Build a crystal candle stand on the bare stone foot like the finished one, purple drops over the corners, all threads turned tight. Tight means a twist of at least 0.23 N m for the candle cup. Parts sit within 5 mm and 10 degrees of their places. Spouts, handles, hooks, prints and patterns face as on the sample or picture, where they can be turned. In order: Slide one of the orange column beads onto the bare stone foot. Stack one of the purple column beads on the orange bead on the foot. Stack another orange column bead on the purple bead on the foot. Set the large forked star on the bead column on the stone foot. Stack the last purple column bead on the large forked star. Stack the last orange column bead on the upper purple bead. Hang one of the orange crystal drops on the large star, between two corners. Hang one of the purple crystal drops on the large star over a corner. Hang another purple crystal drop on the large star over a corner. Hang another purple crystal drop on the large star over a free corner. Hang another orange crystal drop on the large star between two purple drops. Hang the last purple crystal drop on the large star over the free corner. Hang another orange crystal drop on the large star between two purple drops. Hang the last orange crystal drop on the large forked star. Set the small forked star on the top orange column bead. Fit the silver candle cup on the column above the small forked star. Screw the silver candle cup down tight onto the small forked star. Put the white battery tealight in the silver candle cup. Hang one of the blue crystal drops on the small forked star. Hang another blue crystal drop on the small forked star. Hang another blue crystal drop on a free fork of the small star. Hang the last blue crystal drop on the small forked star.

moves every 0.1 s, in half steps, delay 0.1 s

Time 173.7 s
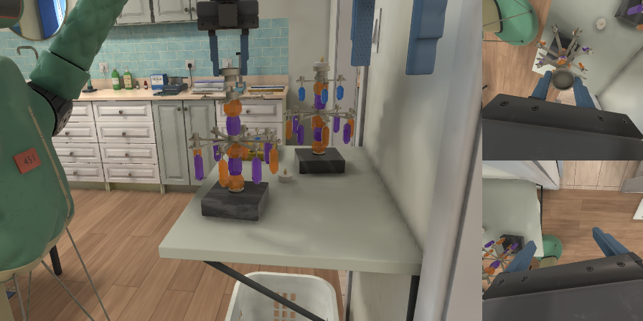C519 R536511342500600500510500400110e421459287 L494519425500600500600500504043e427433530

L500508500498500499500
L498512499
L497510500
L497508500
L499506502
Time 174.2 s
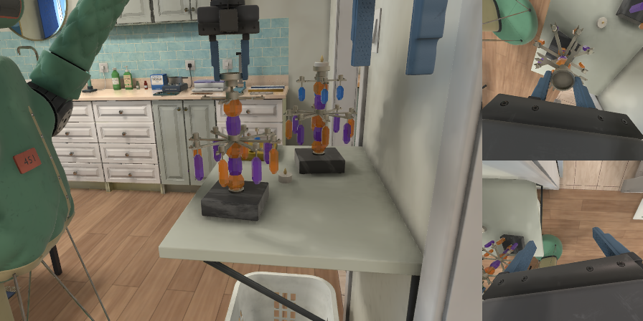C519 R536511342500600500510500400110e421459287 L494521425500600500600500504043e428434530

L499506502
L497504500
hold
hold
L498500503500524500500
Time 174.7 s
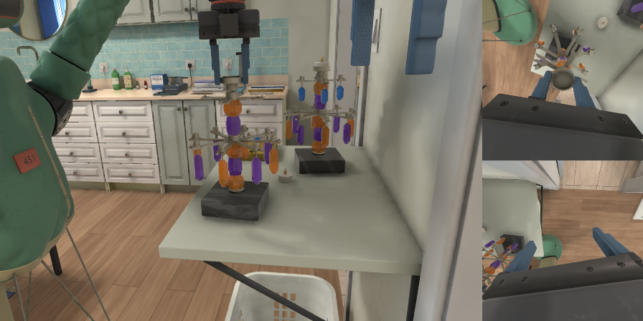C519 R536511342500600500510500400110e421459287 L494523425500600500600500504043e428434529

L498500503500552500500
L498500503500584500500
L497500500500608500500e564562534
L499500502500622500500
L497500500500622500500
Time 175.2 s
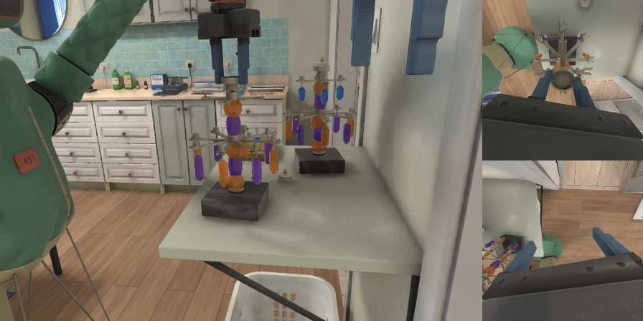C519 R536511342500600500510500400110e421459287 L494523425500600501576500435043e439445537

L497500500499626502500e568576529
L496500502499626502500
L497500500500624500500
L496500502500626500500e558574515
L497500500500626500500
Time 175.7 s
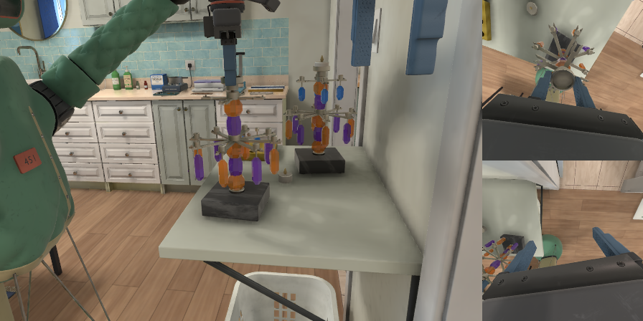C519 R536511342500600500510500400110e421459286 L494523425501600500477501403043e452462545

L496500502500624500500
L496500502500626500500e549572503
L498500503500626500500
L498500503500626500500
L499500502502624501500e542568496
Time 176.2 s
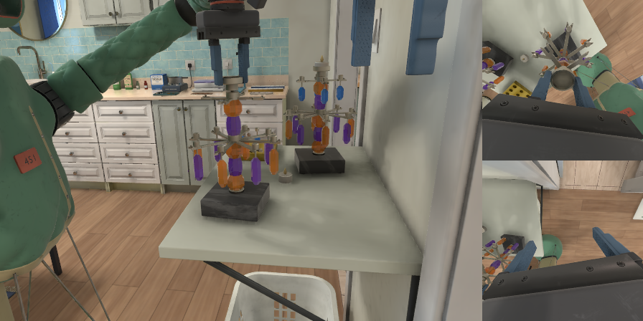C519 R536511342500600500510500400110e421459286 L494523425501600500403501476043e463478548

L497500500500624500500
L497500500500626500500e537564492
L497500500500624500500
L499500502500626500500e533560489
L497500500500626500500
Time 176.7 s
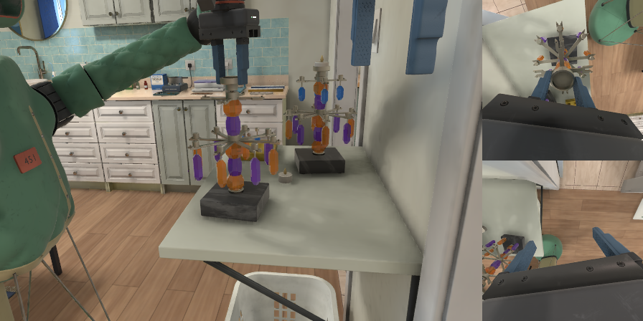C519 R536511342500600500510500400110e421458286 L494523425501600500433501575043e470491547

L496500502500622500500e526554491
L496500502500602500500e510518493
L496500502500576500510e501498496
L498500503500542500500
L498500503
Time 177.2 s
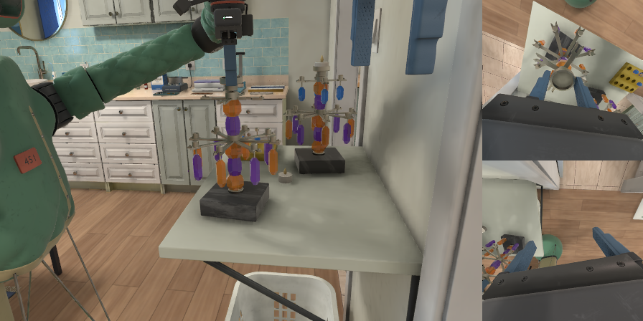C519 R535511342500600500510500400110e421459286 L494523425501600499504501600053e472495547

hold
hold
hold
hold
hold
L496496502500476500500
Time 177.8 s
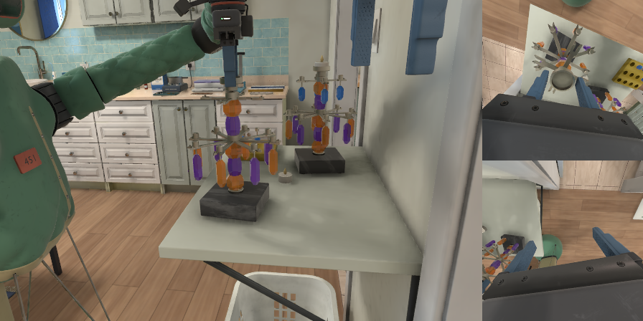C519 R536511342500600500510500400110e421459286 L494523425501600499505501600053e472495547

L494496501500450500500
L494494501500418500500
L497496500500396500500e482460497
L499496502500384500500
L498496503500382500500e477452498
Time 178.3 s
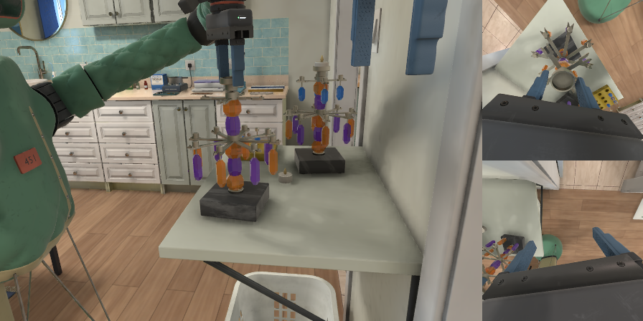C519 R536511342500600500510500400110e421459286 L494523425500600500437500578053e467486547

L498496503498380499500
L498496503498380499500e475450494
L498498503498380499500
L497498500498382499500e474450489
L497498500497380500500
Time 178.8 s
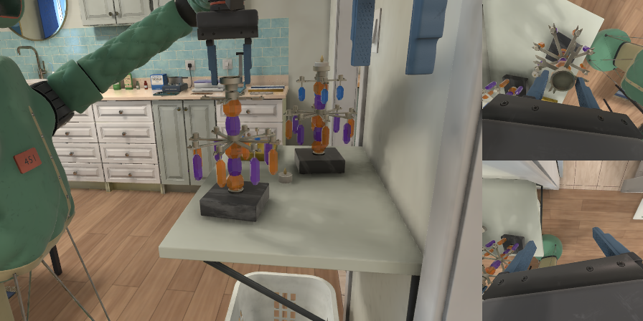C519 R536511342500600500510500400110e421459286 L494523425501600500400501494053e461475547

L497496500499380502500e468446482
L498496503500380500500
L496496502500380500500
L496496502498382499500e466446476
L499498502498380499500
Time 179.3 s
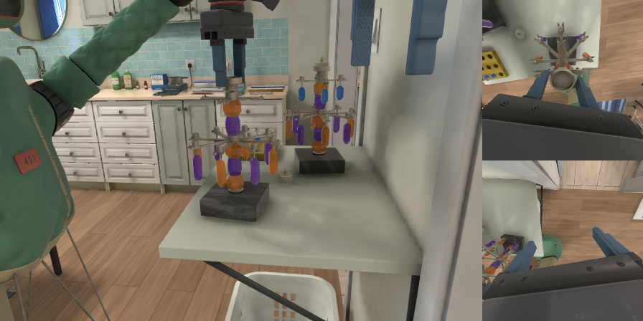C519 R536511342500600500510500400110e421459286 L494523425500600500456500410053e451460544

L499496502500382500500e461442465
L498498503500380500500
L496496502500382500500
L496496502500384500500e454444450
L499496502500382500500
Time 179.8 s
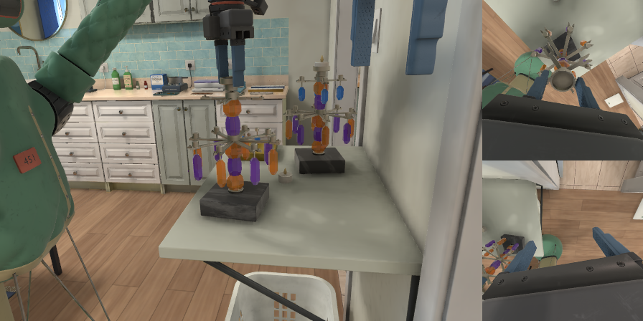C519 R536511342500600500510500400110e421459286 L494523425500600500565500424053e435441535

L497496500498382499500
L498498503498382499500
L498496503500386500500
L498496503500406500500e458460431
L499496502500428500497
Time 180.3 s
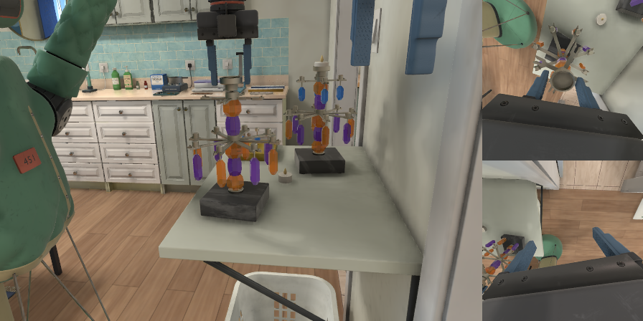C519 R536511342500600500510500400110e421459287 L494523425500600500600500506053e423429524

L497498500500462500496
L498498503
L498498503500498500497
hold
L496498502500502500497
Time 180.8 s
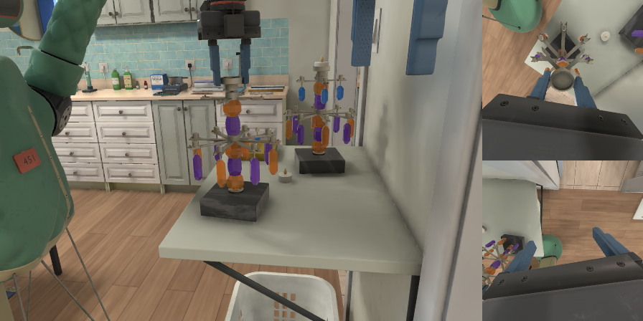C519 R536511342500600500510500400110e421458287 L494523425500600500595500530046e416424517

hold
L497496500500500500497
hold
hold
L496496502498504499496
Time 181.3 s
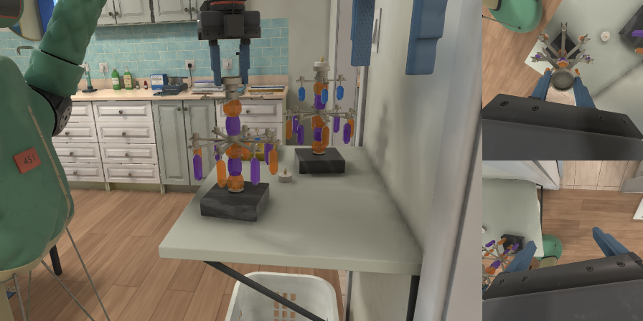C519 R536511342500600500510500400110e421458287 L494523425500600500595500530043e416424517

L496496502498524499509
L498496503500548500500
L498496503501580498500
L499498502500602500500
L499498502500614500500
